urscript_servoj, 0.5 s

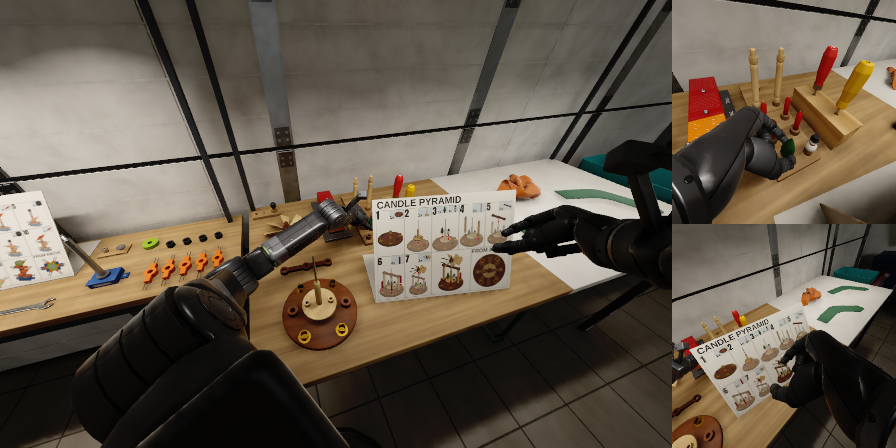R joints 73 22 -50 114 52 -85 89, 462 48 334, 0 64 -77, 100 -1 0, 21, tips 15 21 124, 15 72 126, 6 44 75, -10 40 66, -21 39 59. L joints 21 46 -12 90 32 -50 77, 588 411 83, 51 -45 -73, -66 -75 0, 9, tips 15 -29 124, 16 -62 125, 7 -43 68, -10 -40 61, -21 -40 55. Torso joints 339. Base. Head 44 39. Camera 60 62 602, 55 54 -64, 70 -72 -1
servoj([1.2695, 0.3828, -0.8746, 1.9852, 0.9143, -1.4788, 1.5502]) # right
rq_move(198) # right
set_thumb([0.015, 0.021, 0.124]) # right
set_index([0.015, 0.072, 0.126]) # right
set_middle([0.006, 0.044, 0.075]) # right
set_ring([-0.010, 0.040, 0.066]) # right
set_little([-0.021, 0.039, 0.059]) # right
servoj([0.3705, 0.8012, -0.2137, 1.5712, 0.5529, -0.8673, 1.3484]) # left
rq_move(231) # left
set_thumb([0.015, -0.029, 0.124]) # left
set_index([0.016, -0.062, 0.125]) # left
set_middle([0.007, -0.043, 0.068]) # left
set_ring([-0.010, -0.040, 0.061]) # left
set_little([-0.021, -0.040, 0.055]) # left
set_torso([0.339])
set_base([0.000, 0.000, 0.0000])
set_head([0.7686, 0.6805])

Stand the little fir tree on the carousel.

rq_move(197) # right
set_middle([0.006, 0.044, 0.074]) # right
set_ring([-0.009, 0.040, 0.066]) # right
servoj([0.3826, 0.8113, -0.2096, 1.5849, 0.5660, -0.8912, 1.3469]) # left
rq_move(255) # left
set_thumb([0.017, -0.046, 0.119]) # left
set_index([0.018, -0.046, 0.120]) # left
set_middle([0.007, -0.045, 0.063]) # left
set_ring([-0.010, -0.041, 0.057]) # left
set_little([-0.022, -0.042, 0.051]) # left
set_base([0.000, 0.000, -0.0001])
